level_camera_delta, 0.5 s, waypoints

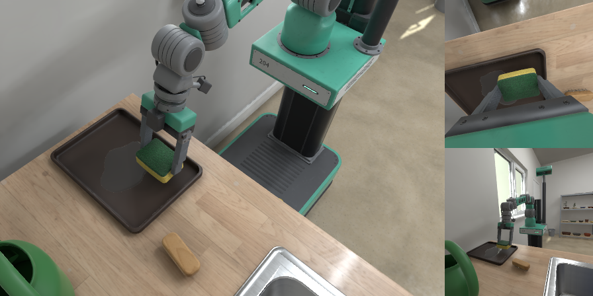R -97 690 499, -17 97 -20, 76 0 -65, 86. Camera 748, 5 79 61, 100 -6 0

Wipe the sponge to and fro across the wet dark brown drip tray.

R500527500500500500499
